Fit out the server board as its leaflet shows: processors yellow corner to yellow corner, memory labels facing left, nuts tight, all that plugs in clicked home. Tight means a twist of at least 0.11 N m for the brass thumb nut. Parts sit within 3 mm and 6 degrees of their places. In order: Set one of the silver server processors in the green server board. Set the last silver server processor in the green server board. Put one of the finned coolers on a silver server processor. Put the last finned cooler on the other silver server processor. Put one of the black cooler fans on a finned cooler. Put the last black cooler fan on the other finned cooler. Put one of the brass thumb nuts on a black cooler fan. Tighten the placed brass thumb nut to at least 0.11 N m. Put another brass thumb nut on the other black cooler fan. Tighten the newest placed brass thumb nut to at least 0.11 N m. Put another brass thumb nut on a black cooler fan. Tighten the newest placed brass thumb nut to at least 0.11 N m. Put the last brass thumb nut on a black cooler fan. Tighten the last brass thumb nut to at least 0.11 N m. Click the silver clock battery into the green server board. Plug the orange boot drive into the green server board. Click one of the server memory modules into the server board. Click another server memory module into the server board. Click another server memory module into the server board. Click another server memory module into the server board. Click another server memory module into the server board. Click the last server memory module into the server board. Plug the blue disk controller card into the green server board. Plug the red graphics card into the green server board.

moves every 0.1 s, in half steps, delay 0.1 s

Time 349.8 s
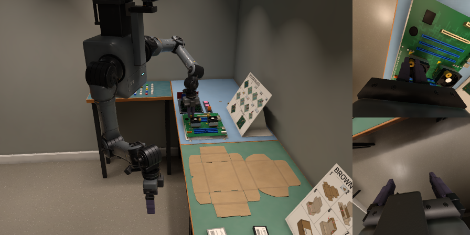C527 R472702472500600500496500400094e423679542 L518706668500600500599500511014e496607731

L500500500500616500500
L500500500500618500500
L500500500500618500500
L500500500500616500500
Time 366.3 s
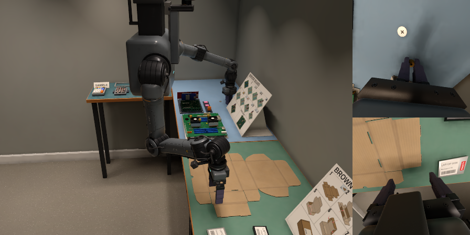C527 R535702484500600500513500401094e475679544 L592723755500600500594500533014e531621731

L500500500500500500495
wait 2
L490468499500490500500
L477440493500478500500
L455446478500458500500
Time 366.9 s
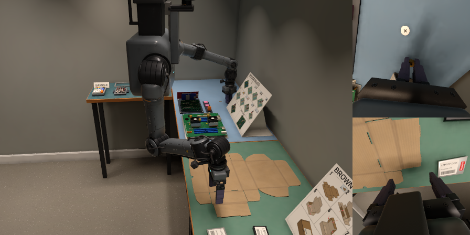C527 R535702484500600500513500401094e475679544 L591718754500600500592500538014e529619733

L437466451498440501500
L439478427498438501500
L448484412498446501500
L459486406498454501500
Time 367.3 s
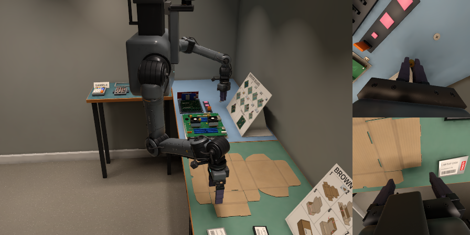C527 R535702484500600500513500401094e475679544 L579711742500600501569499572014e514611743

L462486404498458501500
L467486401500462500500
L472488401500466500500
L475488401498470501500
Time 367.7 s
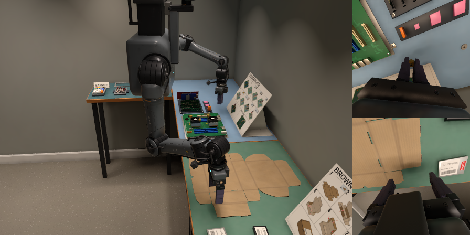C527 R535702484500600500513500401094e475679544 L571708721500600501544499590014e509607745

L476486400498472501500
L478486399500472500500e524516490
L481486400500474500500e534526483
L482484402498474501500e536532479
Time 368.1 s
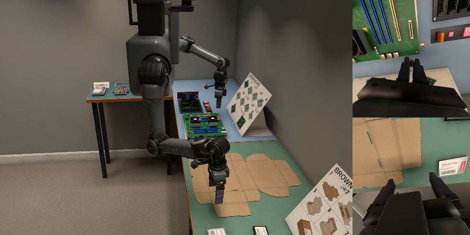C527 R535702484500600500513500401094e475679544 L565705699500600501524499597014e513610743

L481486400498476501500e547528473
L483486399500478500500e561518466
L484486398500478500500e571512459
L486486401500478500500e575506454
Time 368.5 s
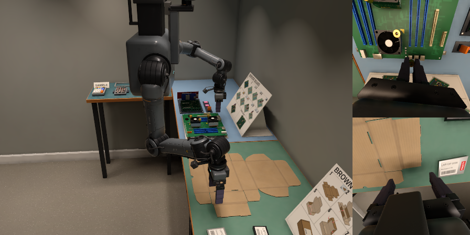C527 R535702484500600500513500401094e475679544 L561701676500600500506500600014e523616737

L486488409498480501500e575496449
L490500436499486503500e557492459
L493512465500492500500e534492475
L497512483500496500500e518494487
